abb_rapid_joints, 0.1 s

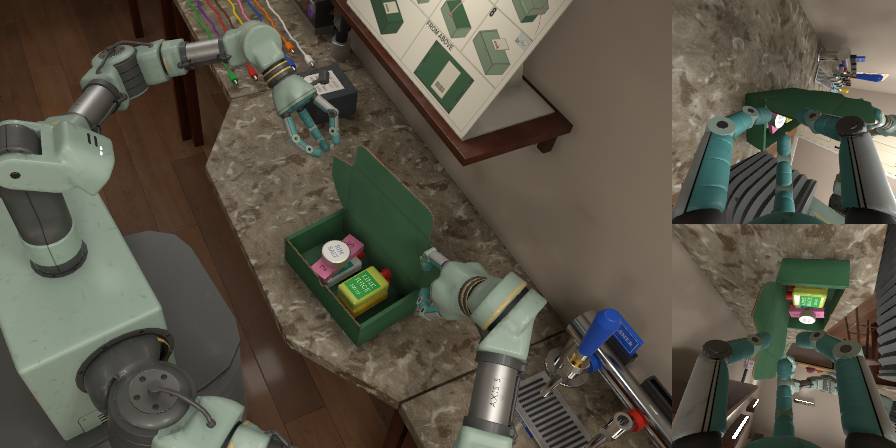R joints 78 57 -57 102 -97 89 48, 519 -200 227, 20 67 -72, -89 43 16, 33, tips 0 -25 147, 21 12 146, -21 12 146. L joints 71 54 -59 91 -84 77 -40, 561 191 181, 19 -79 -58, 60 -38 71, 33, tips 0 25 146, 21 -13 147, -21 -12 146. Torso joints 314. Base. Camera 18 -571 1075, 39 50 -77, 84 -54 7
T_ROB_R: MoveAbsJ [78.2,56.8,-57.3,101.8,-96.6,88.9,47.7], vmax, fine, tool0;
T_ROB_R: g_MoveTo 33.3;
T_ROB_R: Set_thumb [0.0,-25.1,146.5];
T_ROB_R: Set_index [21.1,12.1,146.3];
T_ROB_R: Set_middle [-21.2,12.2,146.5];
T_ROB_L: MoveAbsJ [70.6,54.1,-59.1,90.9,-84.4,77.1,-40.4], vmax, fine, tool0;
T_ROB_L: g_MoveTo 33.3;
T_ROB_L: Set_thumb [0.0,24.8,146.4];
T_ROB_L: Set_index [21.4,-12.6,146.8];
T_ROB_L: Set_middle [-21.1,-12.2,146.2];
Set_torso [314.2];
Set_base [0.0,0.0,0.0];

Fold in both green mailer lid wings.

T_ROB_R: MoveAbsJ [76.8,52.6,-55.2,94.3,-90.3,88.2,31.8], vmax, fine, tool0;
T_ROB_R: g_MoveTo 33.5;
T_ROB_R: Set_thumb [0.0,-24.7,147.0];
T_ROB_R: Set_index [21.4,12.3,146.4];
T_ROB_R: Set_middle [-21.4,12.5,146.6];
T_ROB_L: MoveAbsJ [70.6,54.1,-59.1,90.9,-84.4,77.1,-40.3], vmax, fine, tool0;
T_ROB_L: g_MoveTo 33.7;
T_ROB_L: Set_thumb [0.0,24.8,147.0];
T_ROB_L: Set_index [21.6,-12.9,147.0];
T_ROB_L: Set_middle [-21.4,-12.3,146.3];
